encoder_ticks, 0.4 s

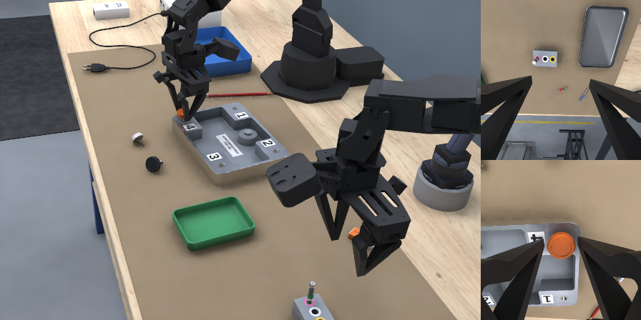R joints 23 11 110 1 59 -166, 401 -326 903, -1 0 -100, 15 -99 -1, 39. L joints 39 2 96 -3 82 40, 354 245 1031, 4 3 -100, -1 100 3, 66. Camera 686 709 1552, -30 -76 -58, -94 33 5
2305,2172,3302,2054,2725,155,39,2492,2073,3136,2015,2976,2500,66

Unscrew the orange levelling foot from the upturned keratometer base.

2304,2172,3302,2055,2725,566,39,2492,2073,3136,2015,2976,2500,66
